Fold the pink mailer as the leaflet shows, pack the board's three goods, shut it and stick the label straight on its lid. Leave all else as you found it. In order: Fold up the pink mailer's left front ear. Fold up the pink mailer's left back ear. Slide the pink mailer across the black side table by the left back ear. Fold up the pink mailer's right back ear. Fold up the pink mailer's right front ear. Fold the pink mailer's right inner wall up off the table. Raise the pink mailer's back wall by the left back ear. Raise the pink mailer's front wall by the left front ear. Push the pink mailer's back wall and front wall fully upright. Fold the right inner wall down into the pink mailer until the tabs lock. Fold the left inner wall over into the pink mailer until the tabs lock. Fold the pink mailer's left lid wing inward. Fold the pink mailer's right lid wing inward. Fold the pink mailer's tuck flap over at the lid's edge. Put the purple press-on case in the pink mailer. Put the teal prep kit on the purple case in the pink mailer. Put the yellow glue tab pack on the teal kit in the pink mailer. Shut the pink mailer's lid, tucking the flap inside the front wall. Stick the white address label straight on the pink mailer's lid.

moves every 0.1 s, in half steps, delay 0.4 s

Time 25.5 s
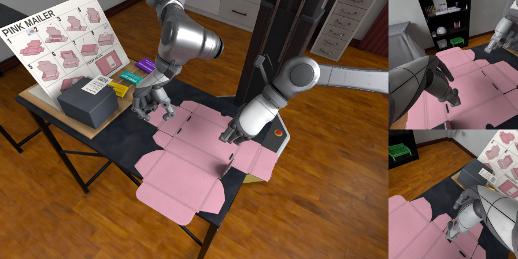C551 R482626358523593472406529519023t515523622i517578624m507547580r489544571e484583455 L531628352468590529553491585012t516469622i518429624m507453580r489457571e649572356

R465498489500504500500 L464498483500504500500 B483500509
R467500488500504500500 L466498482 B483500509
R467498488500504500500 L468498483500504500500 B484499509
R469496491498504501500 L469496487 B485500508
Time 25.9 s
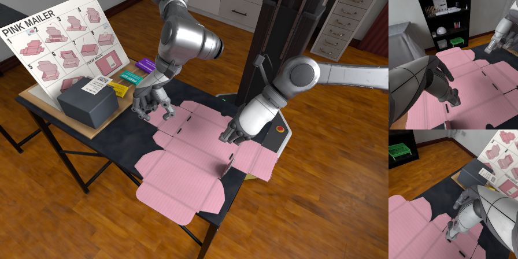C551 R482626359523593472406529518023t515523622i517578624m507547580r489544571e487580456 L531627352468590529553492584012t516469622i518429624m507453580r489457571e649570360

R471496492498504501500 L469496487498502501500 B486500507
R474498493 L471498487500502500500 B487500507
R477498494500502500500 L476498487500502500500 B488499507
R477498493500502500500 L479498488 B489500506
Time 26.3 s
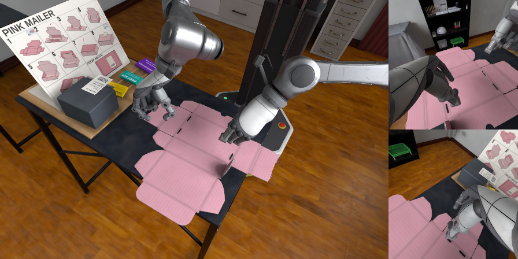C551 R482626358523593472406529519023t515523622i517578624m507547580r489544571e490578456 L531627352468590530553491584012t516469622i518429624m507453580r489457571e649569365

R480498494 L482498491498502501500 B490500505
R485498496500502500500 L484498494 B492500504
R488498499 L487498495500502500500 B493500503
R491498500498502501500 L489498496 B495500502
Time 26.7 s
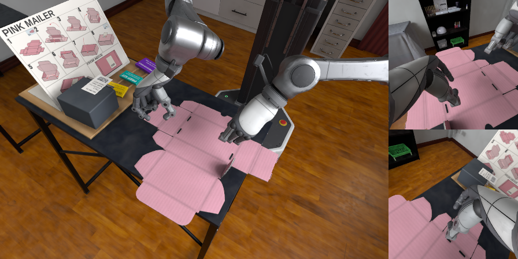C551 R482626358523593472406529518023t515523622i517578624m507547580r489544571e492576457 L531627352468590529553491585012t516469622i518429624m507453580r489457571e649568369

R493498499 L494498496
B499500501
hold
hold
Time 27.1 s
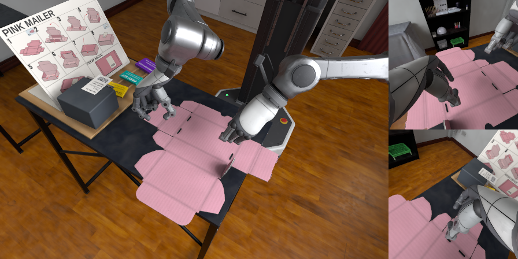C551 R482626359523593472406529518023t515523622i517578624m507547580r489544571e494575458 L530627352467590529553492584012t516469622i518429624m507453580r489457571e648568371

hold
hold
hold
R501502502 L497522503
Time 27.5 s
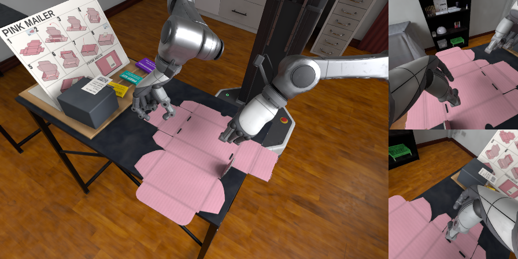C551 R482626359523593472406529519023t515523622i517578624m507547580r489544571e494575458 L531627352467590529553491585012t516469622i518429624m507453580r489457571e648568371

R501506502 L494548505
R501514502 L493562508497498499500
R500520500 L495562504
R500526500 L497552503
R500528500 L501540502
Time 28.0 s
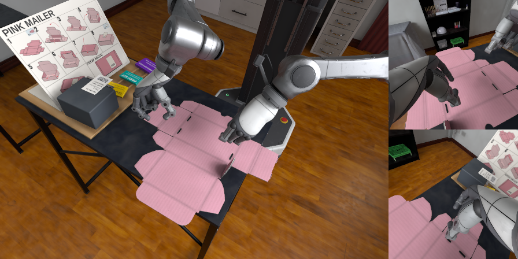C551 R482626359523593472406529519023t515523622i517578624m507547580r489544571e494575458 L530630352468590529553492584012t516469622i518429624m507453580r489457571e647570373

R503528501 L502530504
R500524500 L502534505
R498520501 L504534505t500499501i500499502e489506505
R499514498 Lt500495500i500502501m500500498r500500498
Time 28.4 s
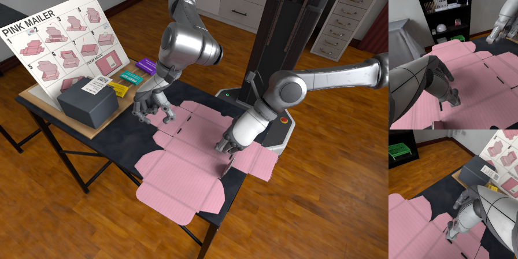C551 R482631358523593472406529518023t515523622i517578624m507547580r489544571e496576457 L529641352467590528552493585011t516469622i518431622m507453580r489457571e644576378

R499508498 Lt501490500i501507500m500500496r500500497
Lt501485498i501511498r500500497
L505530506t501486498i501510498m500500497r500500497
Lt500490500i500504500m500500497r500500497
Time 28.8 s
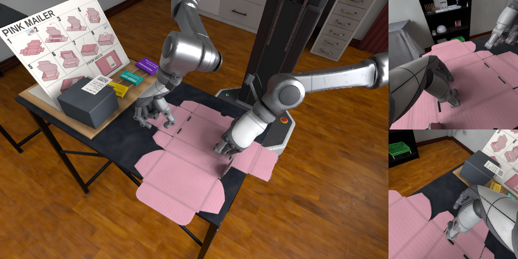C551 R483635358523593471406529518023t515523622i517578624m507547580r489544571e498577457 L529642352466590527552494585011t516470620i519432620m507453580r489457571e643575378

R499500498502498499500 Lt499496502i499497502m500500497r500500497
Lt499500503i499494504m500500497r500499497
R499504498 L500528500t499502503i498491504m500500497r500499497
R503510501 L502530499t499503503i498491504
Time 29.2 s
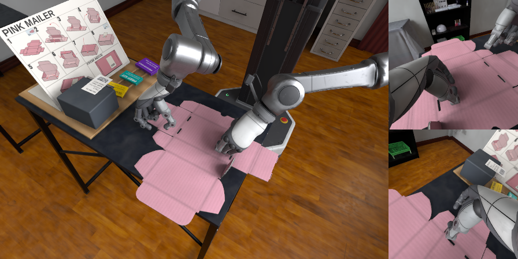C551 R483636358523593471406529518023t515523622i517578624m507547580r489544571e498577457 L529643353467590528552493585000t518463618i520442618m507453575r489457567e644575377

R503516503 L503532501i498490504m500499499r500499500
R505518502 Lt499503504i498490505m500499502r500499502
R504518500 Lm500500503r500500503
R505516498 Lt499503504i498490505m500500504r500501503
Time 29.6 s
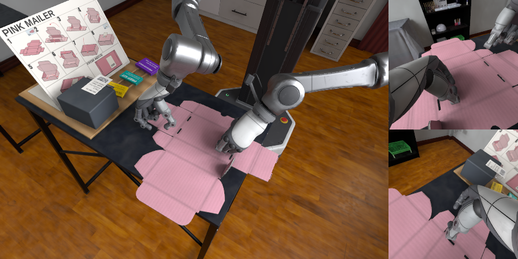C551 R483636358523593472406529518023t515523622i517578624m507547580r489544571e498577456 L529643353468590528552492585000t518464618i520441618m507453571r489456563e643575377

R506510495 Lm500500503r500501503
R511504491 Lt499504504m499500503
R513502490 Lr500500502
R514502492 Lm500500502r500500502
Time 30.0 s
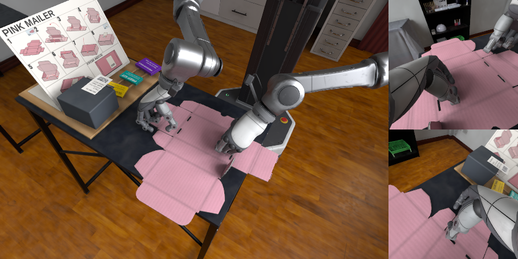C551 R484640359523593472406529518023t515523622i517578624m507547580r489544571e499578456 L529643353467590528552493585002t518465618i520440618m507453573r489455565e643575377

R514500492i500499500 Li498490505m500500502
R510496493
R506492495499500498500i500495500
R505490496i501493499
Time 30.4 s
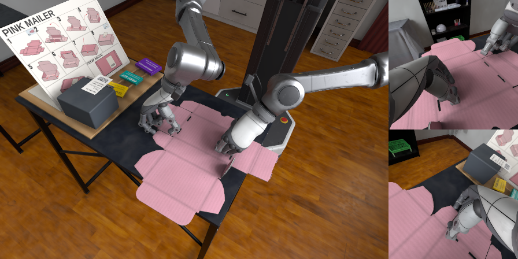C551 R486640357523593472406528518024t515523622i517580624m507547580r489544571e501577455 L529643353467590528552493585002t517465618i520440619m507453576r489456568e643575377

R506484495498498496500i501491499e489496501 Lr500500501
R508482494i501490498e489494501 Lm500500501
R512478492498498496500i502489498
R515476489497498497500i502488497
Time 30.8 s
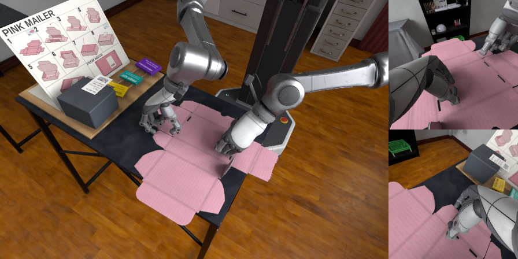C551 R487639357523593472406529519026t515523622i516584625m507547580r489544571e501577455 L529643353467590528552493585002t517465618i520440619m507453578r489456569e643575377

R520476486496498495500i502486497
R524478485498498495500i502486497
R529482482497498493500i502486497
R535488480
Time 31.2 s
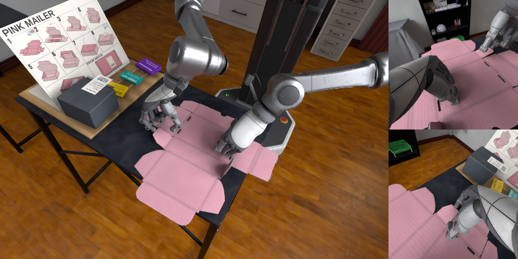C551 R488635357524593472406530518026t515523622i516584625m507547580r489544571e499577455 L529643353468590528552493585002t517465618i520440619m507454579r489456570e643575377

R536494482499498494500i500496501
R534500482499498494500i499501503
R530506484497498493500i499504503
R530512484i499506503
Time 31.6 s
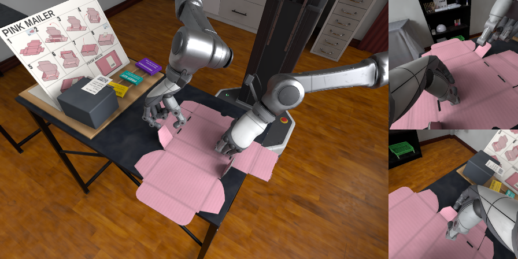C551 R492629354526591469407532516019t515523622i518570620m507547580r489544571e500576453 L529643353467590528552493585002t517465618i520440619m507454579r489456570e643575377

R530520484498498495500i498509503
R528526485498498495500i498510503
R524528485498498495500i499506501
R521528488498500495500i499504500
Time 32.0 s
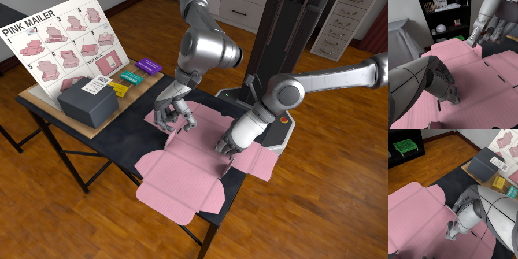C551 R498629350530590468408536515018t515523622i518568621m507547580r489544571e504576451 L529643353467590528552493585002t517465618i520440619m507454579r489456570e643575377

R514522492497500497500e506500495
R508516494497500497500
R503510497
hold
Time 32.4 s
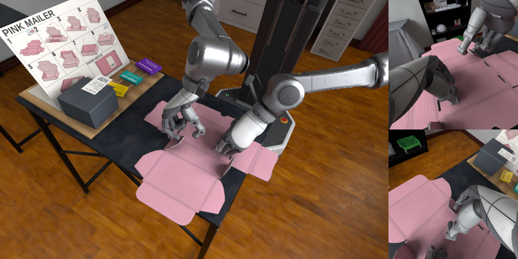C551 R504634347534588468409539513023t515523622i517578624m507547580r489544571e508577449 L529643353467590528552493585002t517465618i520440619m507454579r489456570e643575377

Ri500499500
hold
R497502499
Ri500499500
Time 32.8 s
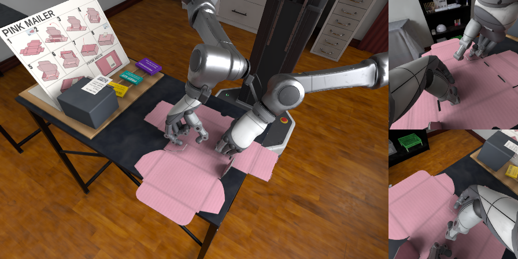C551 R506637347535587466410541513024t515523622i517580624m507547580r489544571e509577449 L529643353467590528552493585002t517465618i520440619m507454579r489456570e643575377

R490490502503500501500
R477474506504500505500 L503534503
R458460515506502508500
R445454525508504514500
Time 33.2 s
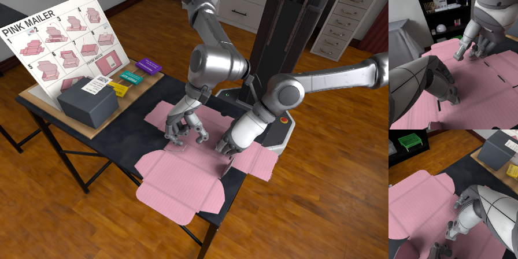C551 R506637346535587466410541513023t515523622i517579624m507547580r489544571e509577449 L529643353467590528552493585002t517465618i520440619m507454579r489456570e643575377

R449458543508504514500
R466470560508502512500
R488486580506502508500e467528561
R508498593e473538576
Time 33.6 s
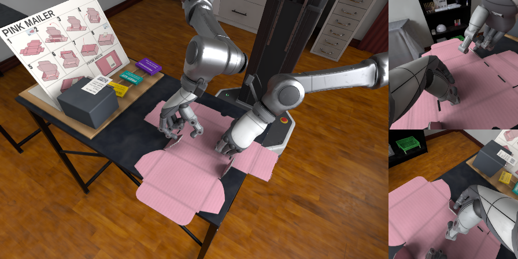C551 R499629350529590469408535515023t515523622i517578624m507547580r489544571e504575450 L529643353467590528552493585002t517465618i520440619m507454579r489456570e643575377

R519506599e482544585
R522510600e489544586
R522520596e495540586
R522534591e499536584
